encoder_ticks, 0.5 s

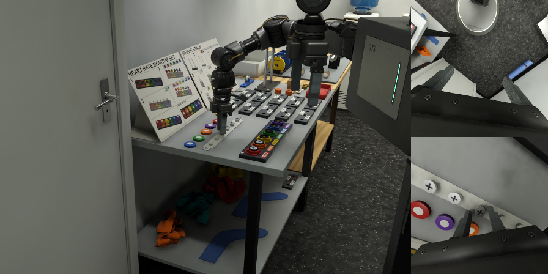R joints 87 68 -113 85 -65 1 97, 447 -575 27, 0 0 -100, -17 98 0, 37. L joints 155 13 -125 125 -39 43 -158, 371 109 385, 0 0 -100, 0 100 0, 110. Torso joints 744. Base. Camera 696 990 656, -11 -92 -39, -99 11 2
3043,2826,767,3012,1307,2062,3150,37,3811,2196,630,3474,1602,2534,255,110,744,0,0,2048

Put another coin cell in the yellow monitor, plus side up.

3038,2824,767,3011,1312,2061,3151,16,3811,2196,630,3473,1602,2534,255,110,744,0,0,2048
